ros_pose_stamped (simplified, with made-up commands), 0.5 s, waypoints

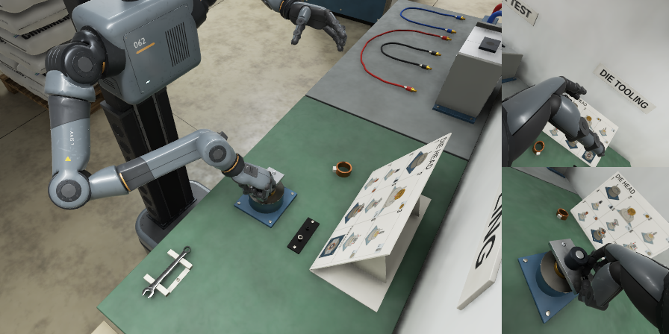R 483 -44 91, 1 -1 -100, 83 55 1, 0, tips 17 35 107, 25 59 108, 6 43 74, -13 40 65. L 468 228 445, 61 -75 -27, -78 -62 -3, 96, tips 17 13 122, 29 -106 123, 6 -107 125, -18 -107 121. Base. Camera 871 -518 918, -43 49 -76, 78 63 -3
right_pose: {position: {x: 0.4825, y: -0.0439, z: 0.0912}, orientation: {x: 0.474, y: 0.881, z: 0.001, w: 0.007}}
right_gripper: {position: 0.0000}
right_thumb: {thumb_x: 0.0173, thumb_y: 0.0346, thumb_z: 0.1068}
right_index: {index_x: 0.0250, index_y: 0.0586, index_z: 0.1079}
right_middle: {middle_x: 0.0056, middle_y: 0.0433, middle_z: 0.0735}
right_ring: {ring_x: -0.0131, ring_y: 0.0402, ring_z: 0.0651}
left_pose: {position: {x: 0.4677, y: 0.2282, z: 0.4449}, orientation: {x: 0.712, y: -0.355, z: 0.551, w: 0.251}}
left_gripper: {position: 0.0960}
left_thumb: {thumb_x: 0.0169, thumb_y: 0.0127, thumb_z: 0.1220}
left_index: {index_x: 0.0291, index_y: -0.1060, index_z: 0.1235}
left_middle: {middle_x: 0.0056, middle_y: -0.1069, middle_z: 0.1246}
left_ring: {ring_x: -0.0180, ring_y: -0.1070, ring_z: 0.1210}
base: {forward: 0.0000, left: 0.0000, turn_left: 0.000}

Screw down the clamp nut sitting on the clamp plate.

right_pose: {position: {x: 0.4806, y: -0.0446, z: 0.0918}, orientation: {x: 0.815, y: 0.579, z: 0.006, w: 0.002}}
right_thumb: {thumb_x: 0.0190, thumb_y: 0.0494, thumb_z: 0.0997}
right_index: {index_x: 0.0240, index_y: 0.0468, index_z: 0.1008}
right_middle: {middle_x: 0.0056, middle_y: 0.0433, middle_z: 0.0679}
right_ring: {ring_x: -0.0132, ring_y: 0.0401, ring_z: 0.0607}
left_pose: {position: {x: 0.4678, y: 0.2286, z: 0.4447}, orientation: {x: 0.713, y: -0.355, z: 0.551, w: 0.251}}
